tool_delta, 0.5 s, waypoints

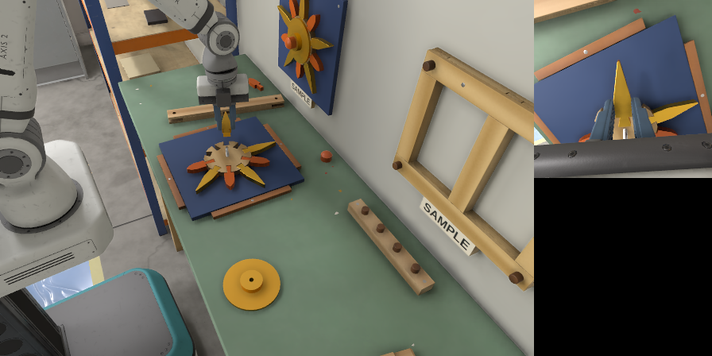R -99 571 764, 0 100 -1, 99 0 11, 21. Camera 639, 0 70 71, 100 0 0

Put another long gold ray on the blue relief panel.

R504498520500500497479
